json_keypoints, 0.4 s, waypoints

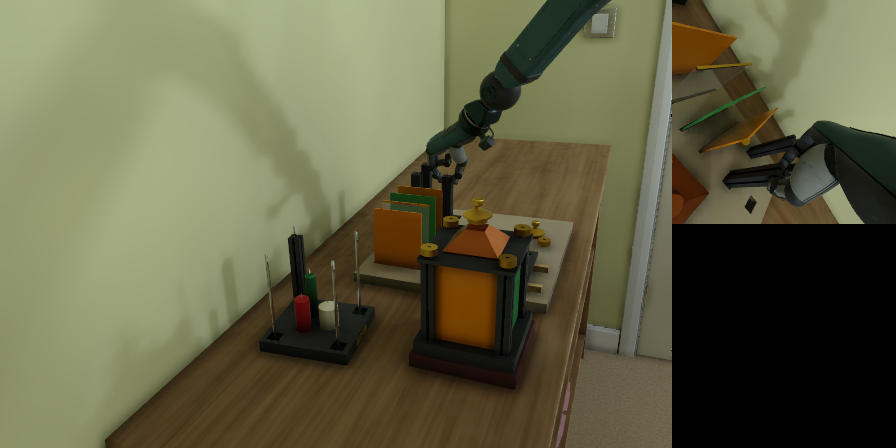R 457 -514 917, -15 -28 -95, 87 -49 0, 6, tips 16 32 124, 15 62 125, 7 44 67. Base. Camera 750 738 1353, -4 -92 -38, -100 6 -6
{"arm": {"points": [475.0, -480.2, 1031.0, 445.4, -507.6, 917.3, 468.0, -520.2, 917.4], "thumb": [15.9, 32.2, 123.6], "index": [15.5, 61.8, 124.7], "middle": [6.8, 44.1, 67.5]}, "base": [0.0, 0.0, 0.000]}

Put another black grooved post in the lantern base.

{"arm": {"points": [475.9, -480.3, 1077.5, 448.7, -508.8, 963.7, 466.2, -518.3, 963.6], "thumb": [16.6, 42.9, 120.7], "index": [17.1, 51.2, 121.4], "middle": [6.8, 44.2, 62.8]}, "base": [0.0, 0.0, -0.001]}
